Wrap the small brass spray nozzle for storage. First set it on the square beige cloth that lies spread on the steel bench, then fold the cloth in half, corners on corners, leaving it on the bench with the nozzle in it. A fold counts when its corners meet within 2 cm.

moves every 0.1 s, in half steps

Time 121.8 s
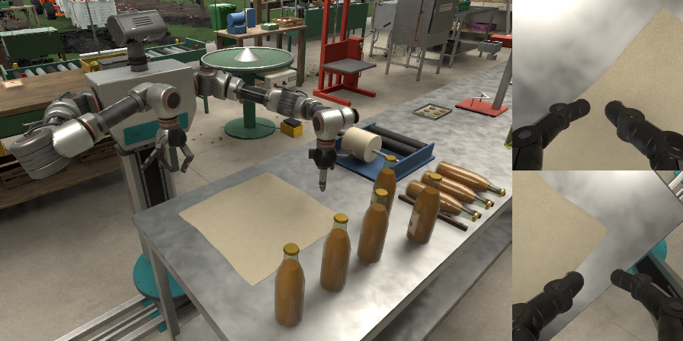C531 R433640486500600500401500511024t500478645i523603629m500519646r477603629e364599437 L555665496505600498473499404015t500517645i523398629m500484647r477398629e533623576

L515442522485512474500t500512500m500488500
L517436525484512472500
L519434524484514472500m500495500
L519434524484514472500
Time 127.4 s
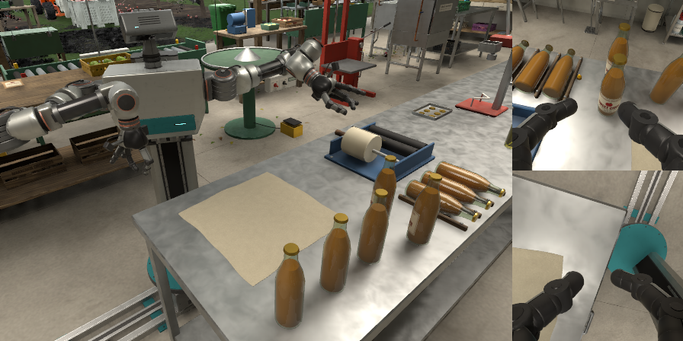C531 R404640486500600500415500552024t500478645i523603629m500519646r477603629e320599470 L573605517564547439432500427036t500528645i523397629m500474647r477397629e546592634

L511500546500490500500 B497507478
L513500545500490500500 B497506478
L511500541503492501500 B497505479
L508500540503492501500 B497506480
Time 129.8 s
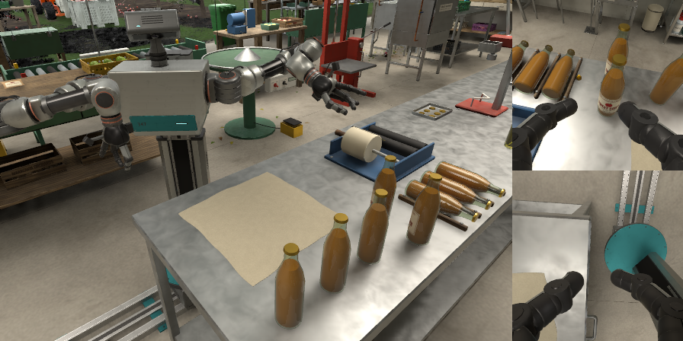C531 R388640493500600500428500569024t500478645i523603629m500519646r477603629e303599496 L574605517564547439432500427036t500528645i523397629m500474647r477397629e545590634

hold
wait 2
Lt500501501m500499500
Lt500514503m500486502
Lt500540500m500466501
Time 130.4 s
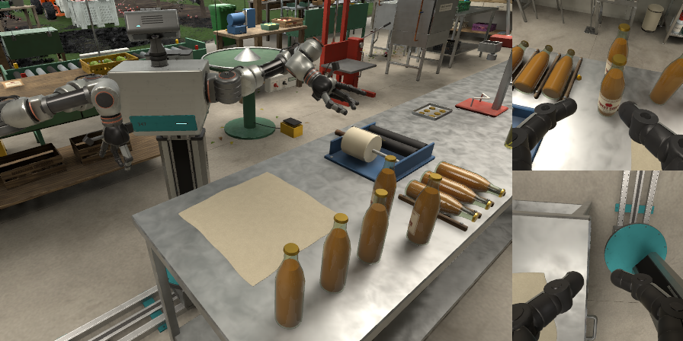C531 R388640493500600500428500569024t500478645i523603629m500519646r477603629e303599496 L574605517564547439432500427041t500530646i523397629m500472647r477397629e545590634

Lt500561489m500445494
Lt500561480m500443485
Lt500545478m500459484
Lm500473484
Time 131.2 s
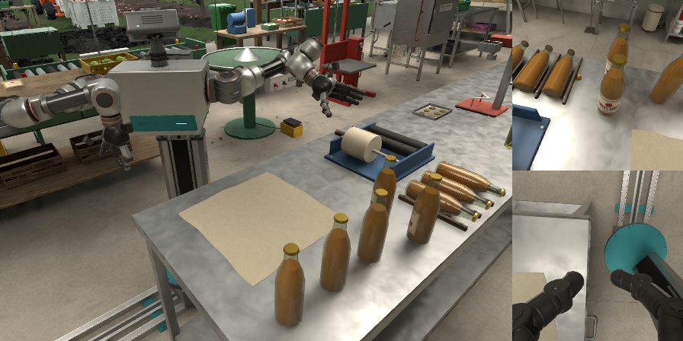C531 R388640493500600500428500569024t500478645i523603629m500519646r477603629e303599496 L574605517564547439432500427126t500600627i523397629m500398629r477397629e545590634

L504502498498498501500
L519510493491492509500t500501499
L534518488484488517500
L544522485481484520500
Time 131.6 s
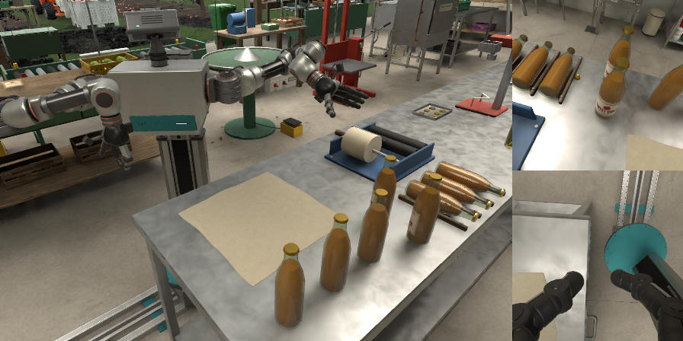C531 R388640493500600500428500569024t500478645i523603629m500519646r477603629e303599496 L578607516564547440436490424126t500602625i523397629m500398629r477397629e546592633

L546522484479482521500
L545524483477482520500
L545524483477482520500
L545524483479482521500
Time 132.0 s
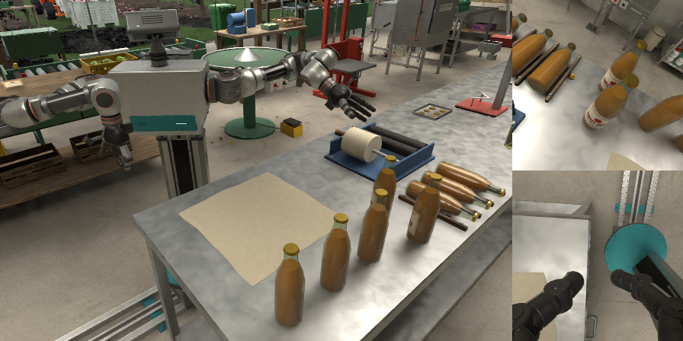C531 R388640493500600500428500569024t500478645i523603629m500519646r477603629e303599496 L588613512565548440450467420126t500602625i523397629m500398629r477397629e549596629

L547526482479482521500e515522477
L546528480479482521500e515524477
L544528481478484519500e514522478
L544526481478484519500e514520478
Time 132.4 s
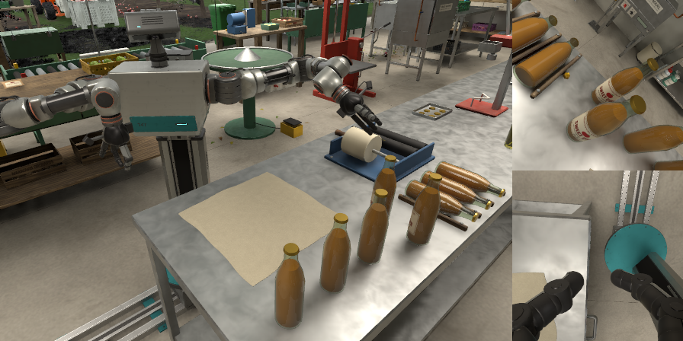C531 R388640493500600500428500569024t500478645i523603629m500519646r477603629e303599496 L598619507565548441468447421126t500602625i523397629m500398629r477397629e553601624

L543528479479482521500
L544532476479482521500
L546534475479482521500
L547536473479482521500
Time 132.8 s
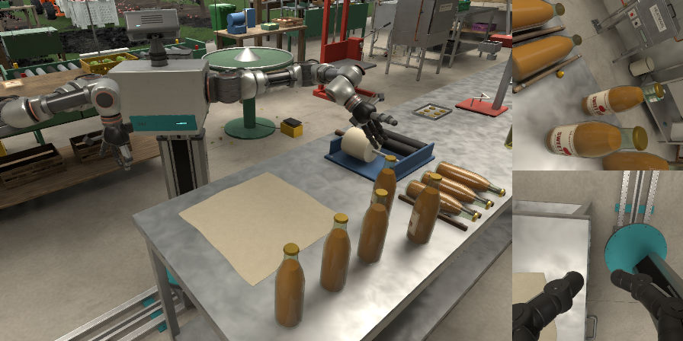C531 R388640493500600500428500569024t500478645i523603629m500519646r477603629e303599496 L609626502564550442489431429126t500602625i523397629m500398629r477397629e556605618

L546538471478482519500
L545540469478482519500
L545540469479482521500
L546542467479482521500e514514460
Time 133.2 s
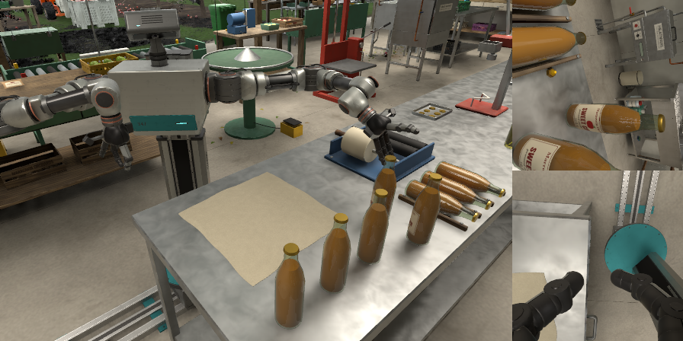C531 R388640493500600500428500569024t500478645i523603629m500519646r477603629e303599496 L619635495564551443511420441126t500602625i523397629m500398629r477397629e559607609

L545544465477482520500e513516454
L545544465477484520500
L543542466481484520500
L537536471484486517500
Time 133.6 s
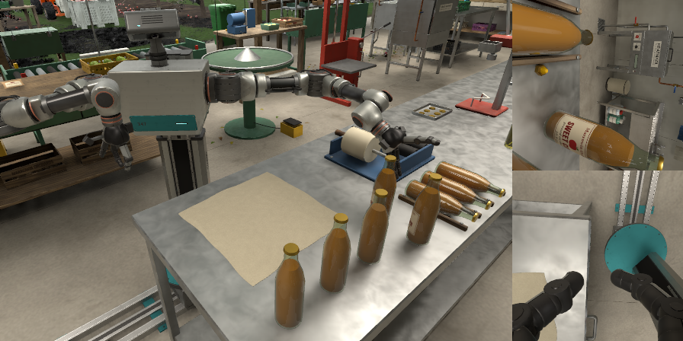C531 R388640493500600500428500569024t500478645i523603629m500519646r477603629e303599496 L629645487564551442531415458126t500602625i523397629m500398629r477397629e562609598

L527528478486490513500
L514514489493494508500
L504502498498498501500
hold
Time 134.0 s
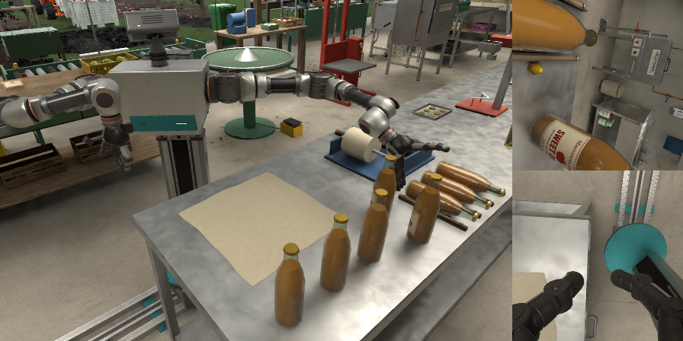C531 R388640493500600500428500569024t500478645i523603629m500519646r477603629e303599496 L633648484563552442538414466126t500602625i523397629m500398629r477397629e563609594

hold
L509508478500504500500
L520516455499510498500
L529520437499514498500
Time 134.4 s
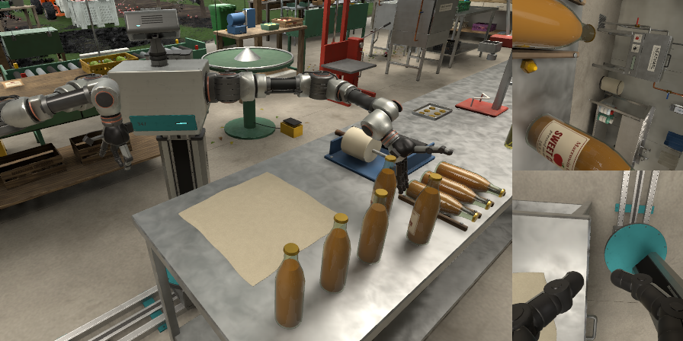C531 R388640494500600500428500570024t500478645i523603629m500519646r477603629e303599496 L635650479561551440536414465126t500602625i523397629m500398629r477397629e564608589

L532522429498516496500
L531516436496514497500
L528510448496510497500
L530506452498506496500
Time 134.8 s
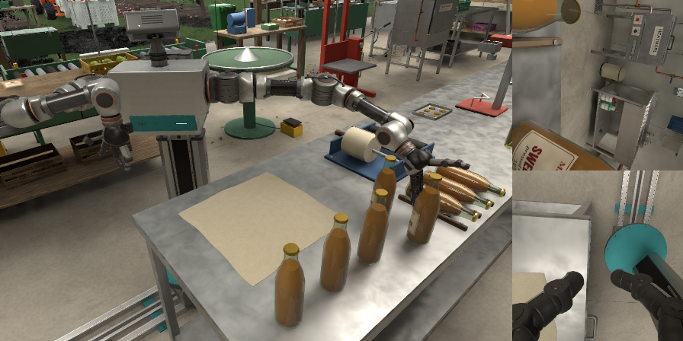C531 R388640493500600500428500569024t500478645i523603629m500519646r477603629e303599496 L641653466556550434532413462126t500602625i523397629m500398629r477397629e564607572

L533506453498504496500
L535506452
L534508457499504498500
L525516468497504499500
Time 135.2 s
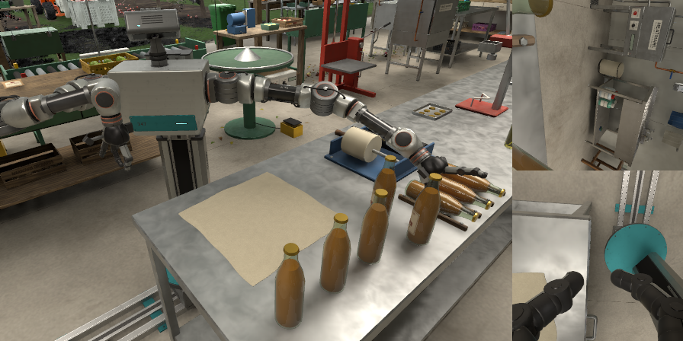C531 R388640493500600500428500569024t500478645i523603629m500519646r477603629e303599496 L648654456554548431530412462126t500602625i523397629m500398629r477397629e561612555

L514526482
L507528492
L502530499499498498500
L498528505
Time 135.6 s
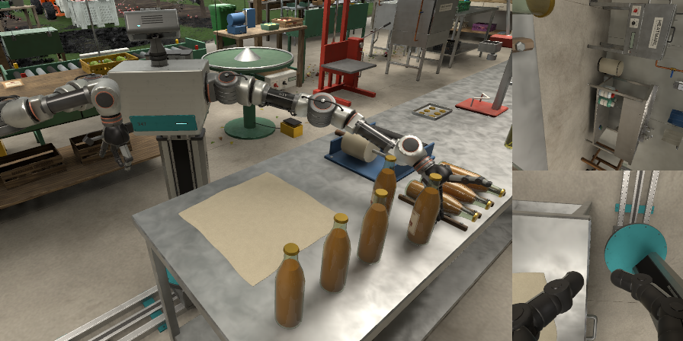C531 R388640493500600500428500569024t500478645i523603629m500519646r477603629e303599496 L651660452554547430529412462126t500602625i523397629m500398629r477397629e558619549

L496518511
L494508514503500501500
L491504518
L489500519501500502500
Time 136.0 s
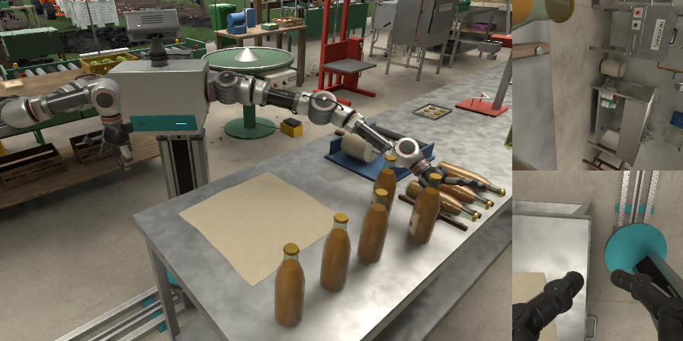C531 R388640493500600500428500569024t500478645i523603629m500519646r477603629e303599496 L650663455554548431529412462126t500602625i523397629m500398629r477397629e560618554

L486502518501500502500
L486502516504500503500
L488500517504500503500
L485500520504500503500
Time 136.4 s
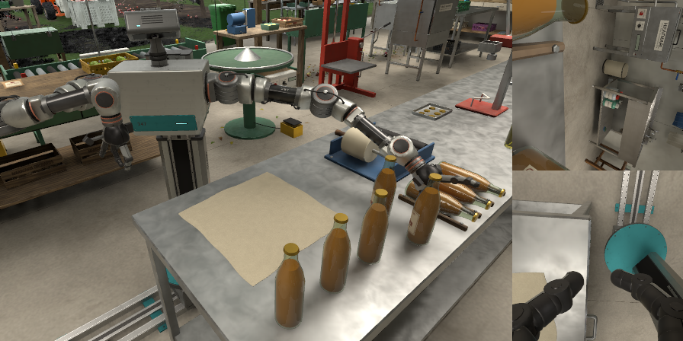C531 R388640493500600500428500570024t500478645i523603629m500519646r477603629e303599496 L647664459554550432530413460126t500602625i523397629m500398629r477397629e562613560

L479502526504500505500
L477504531505500506500
L475504532507500505500
L475504532507498505500
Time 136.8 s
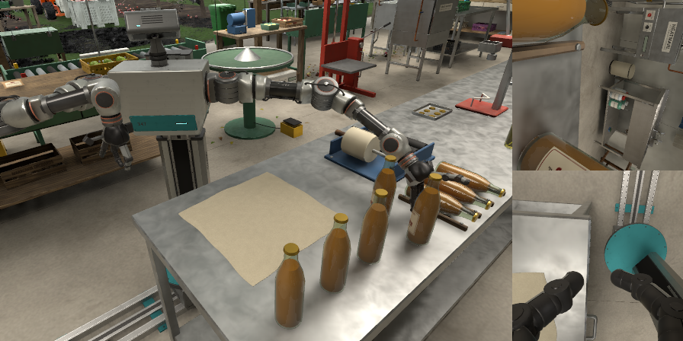C531 R388640493500600500428500569024t500478645i523603629m500519646r477603629e303599496 L642665466552554434533416457126t500602625i523397629m500398629r477397629e564609568

L476504534508498507500
L475504535508498507500
L475504535507496505500
L476504534507496505500
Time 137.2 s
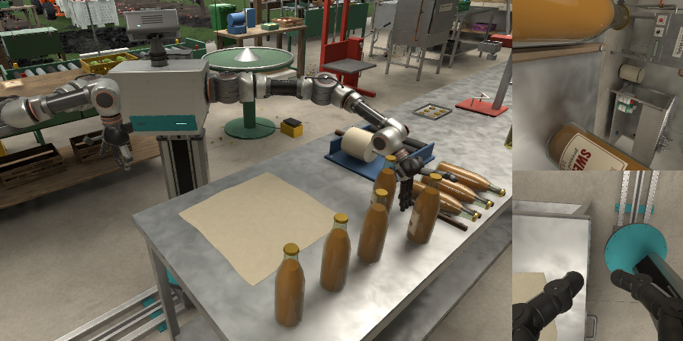C531 R388640493500600500428500569024t500478645i523603629m500519646r477603629e303599496 L637666474552559438538420454126t500602625i523397629m500398629r477397629e564607577

L476504534507498505500
L483502524
L494502510504500503500
L498502501
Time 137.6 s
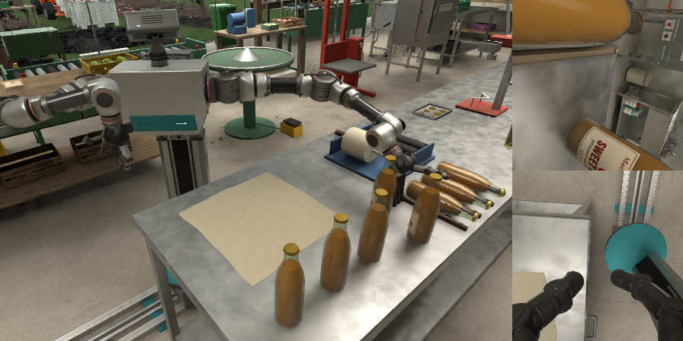C531 R388640494500600500428500569024t500478645i523603629m500519646r477603629e303599496 L633666479551563441541422452126t500602625i523397629m500398629r477397629e564606582

L499500498500500500500
hold
hold
L491502513502492504500
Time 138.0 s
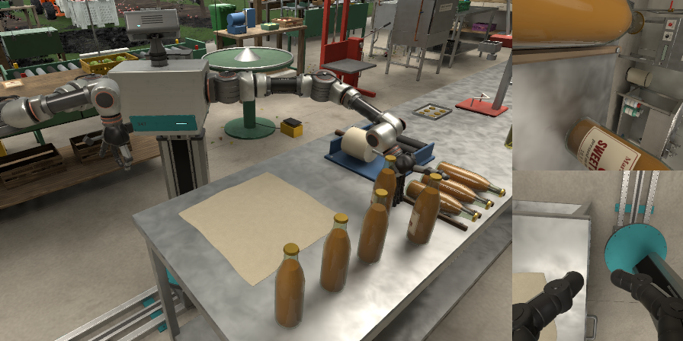C531 R388640493500600500428500569024t500478645i523603629m500519646r477603629e303599496 L633666479551563441541422452126t500602625i523397629m500398629r477397629e564606582

L480502528503484505500e496502524
L476502534504480505500
L474502533504480505500
L471502532504482505500
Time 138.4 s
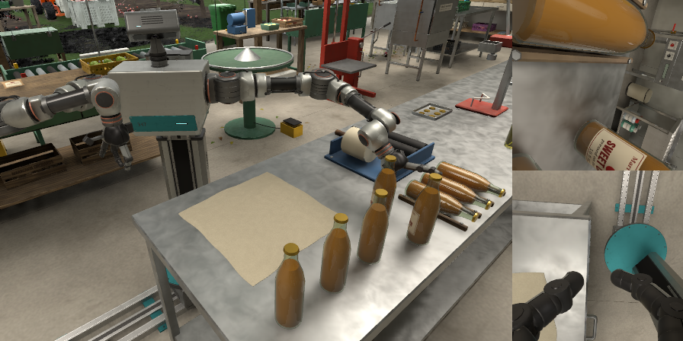C531 R388640493500600500428500569024t500478645i523603629m500519646r477603629e303599496 L629667485555566449549425456126t500602625i523398629m500398629r477397629e564606588

L470502530504486505500
L469502528504488505500
L467504527504488505500
L469504524504490505500
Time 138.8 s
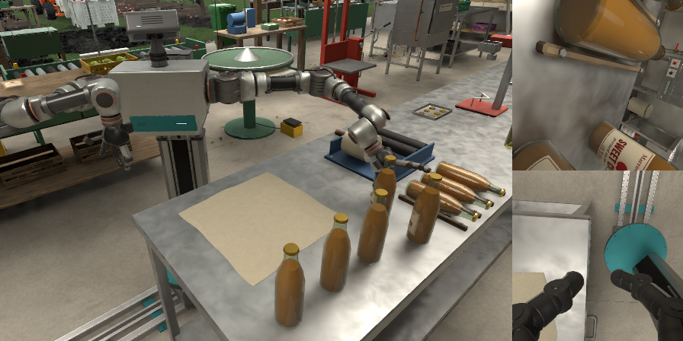C531 R388640493500600500428500569024t500478645i523603629m500519646r477603629e303599496 L622667492558569457556427460126t500602625i523398629m500398629r477397629e563605594

L472502520503492505500
L477502518502494504500
L482504513
L485504510501500502500
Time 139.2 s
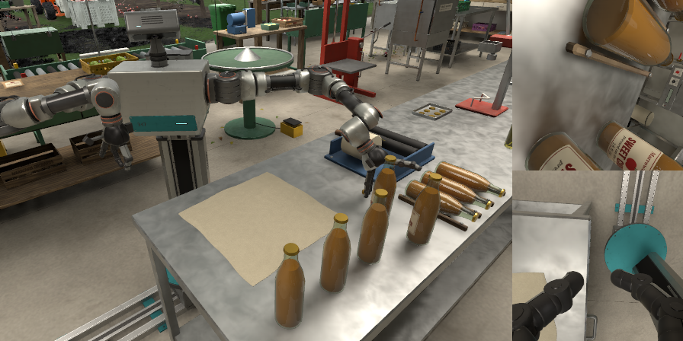C531 R388640493500600500428500569024t500478645i523603629m500519646r477603629e303599496 L616668497559571461560430462126t500602625i523398629m500398629r477397629e563604597

L486500509504500503500e499506512
L496490502504502503500
L505482493503506505500
L504476498507508510500
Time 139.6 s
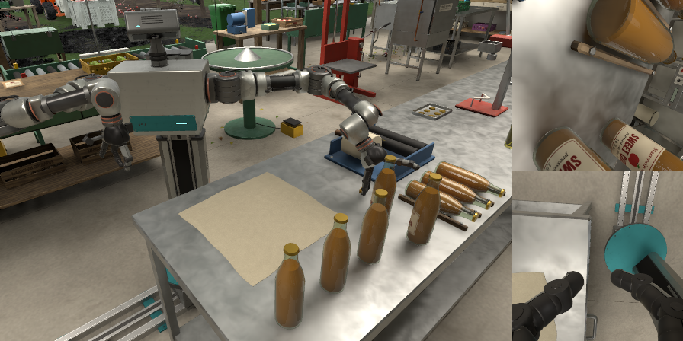C531 R388640493500600500428500569024t500478645i523603629m500519646r477603629e303599496 L614666497556573462561432459126t500602625i523397629m500398629r477397629e562605598

L499470507511510513500
L496470511508512512500
L495476509505510511500
L497486504
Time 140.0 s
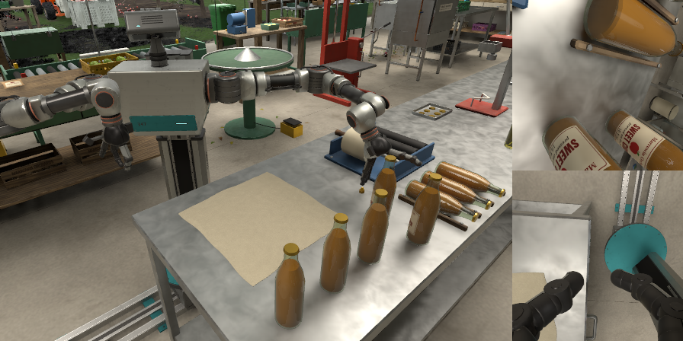C531 R388640494500600500428500569024t500478645i523603629m500519646r477603629e303599496 L614660499546580463563441450126t500602625i523397629m500398629r477397629e562604599

L500496500501502502500
hold
L500500500
hold
Lt500497503m500504503
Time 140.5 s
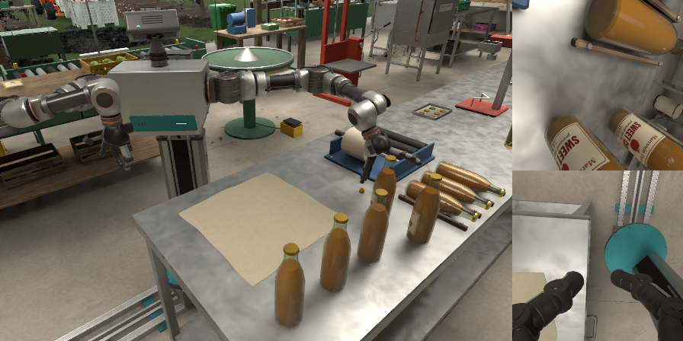C531 R388640493500600500428500569024t500478645i523603629m500519646r477603629e303599496 L613659499545581463563441449126t500602625i523397629m500398629r477397629e562604599

Lt500488510m500513509
Lt500479517m500522515
Lt500476518m500524515
Lt500481513
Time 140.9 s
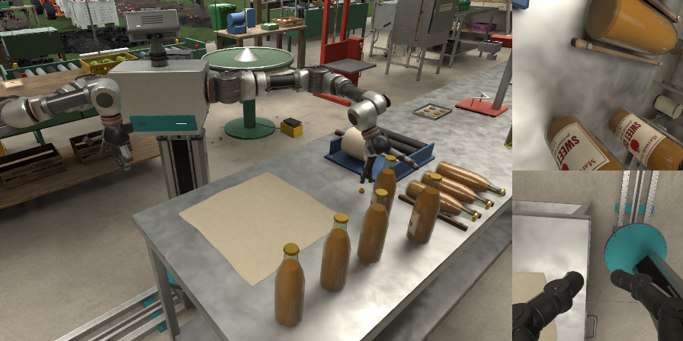C531 R388640493500600500428500569024t500478645i523603629m500519646r477603629e303599496 L613660499545581463563441449126t500585640i523397629m500419643r477397629e562604599

Lm500510505
hold
hold
L495502503504498505500t500496500m500504500
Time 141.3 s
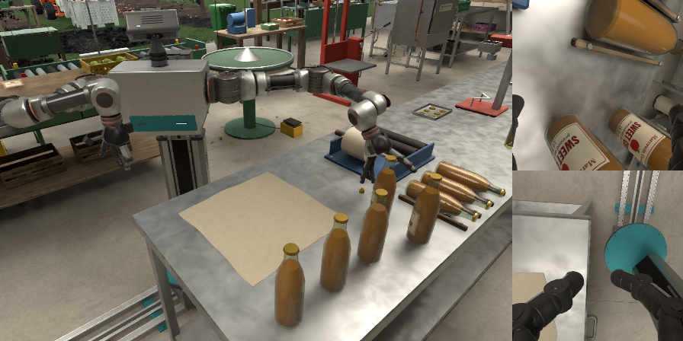C531 R388640493500600500428500569024t500478645i523603629m500519646r477603629e303599496 L613660499545581463563442449126t500576645i523397629m500426646r477397629e562604600

L488504508506498508500t500491500m500509500
L487506511508498512500t500488500m500512500
L487508511508496512500t500489500m500512500
L485508510508496512500t500491500m500511500
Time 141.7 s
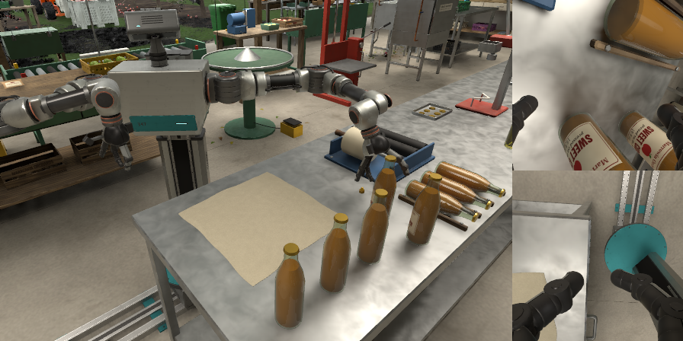C531 R388640493500600500428500569024t500478645i523603629m500519646r477603629e303599496 L610661501539587469569450447107t500564645i523397629m500439647r477397629e562604598

L485506510511496513500t500493500m500511500
L486506511511496513500t500494500m500511500
L487506511509496514500t500494499m500511500
L487506511509496514500t500493499m500512500
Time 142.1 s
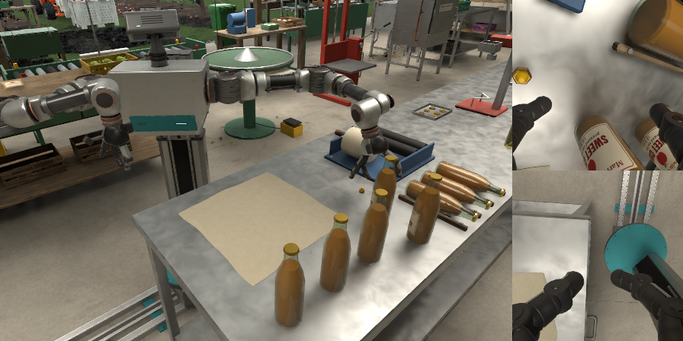C531 R388640493500600500428500569024t500478645i523603629m500519646r477603629e303599496 L607663504530592477575462447087t500557645i523397629m500452647r477397629e563604596

L486506511508496512500t500492499m500512500
L485508510508498512500t500492500m500512500
L485508510511498513500t500491500m500512500
L488506508511496513500t500491500m500512500
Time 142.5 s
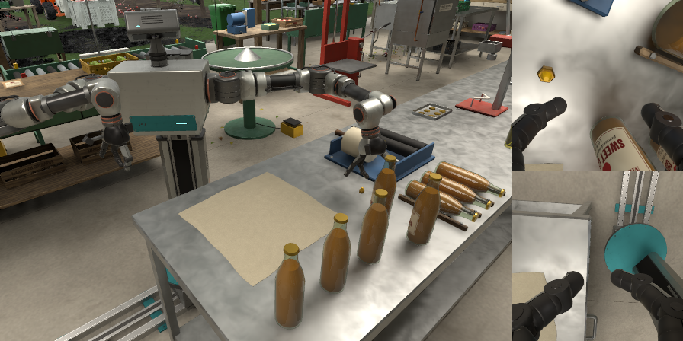C531 R388640493500600500428500569024t500478645i523603629m500519646r477603629e303599496 L603664506522596484579473446065t500548645i523397629m500466647r477397629e563603594

L492504506508496512500t500491500m500506500
L494504505508496512500t500491500m500505500
L494504505509496514500t500490500m500504500
L495506504511496513500t500488500
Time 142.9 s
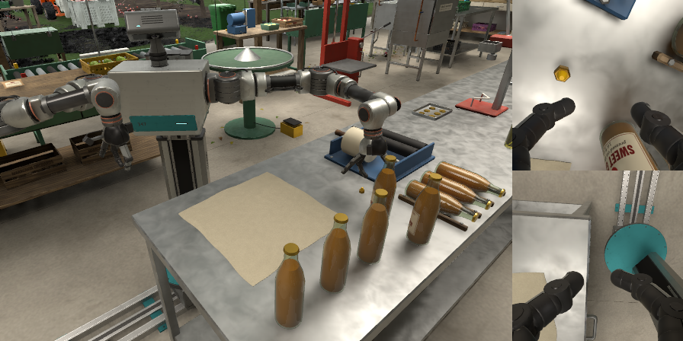C531 R388640493500600500428500569024t500478645i523603629m500519646r477603629e303599496 L602665508513599491583484447048t500538645i523397629m500472647r477397629e564603591

L494506505510496511500t500488500
L492506506507498510500t500498500i500501501m500505499r500501501
L490508507503498507500t500496499i500504504m500509498r500504504
L489510510504498505500t500496500i500499500m500499500r500499500
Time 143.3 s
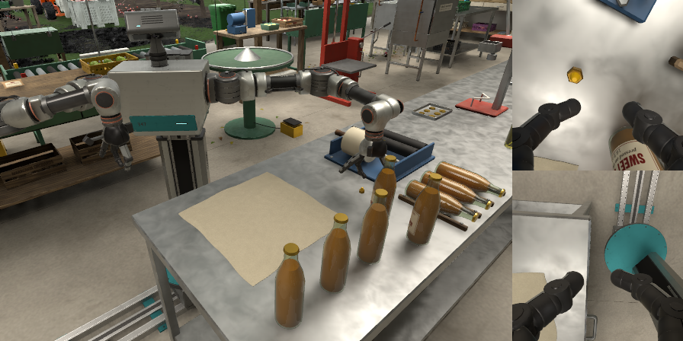C531 R388640493500600500428500569024t500478645i523603629m500519646r477603629e303599496 L600667509507600496585492448035t500532645i523399630m500479646r477399630e564604588

L487510511504498505500t500495499i500501500m500502499r500501500
L488512508503500505500t500497500i500499498m500495501r500499499
L490512507502500504500i500498498r500498498
L490514507502498504500r500497498
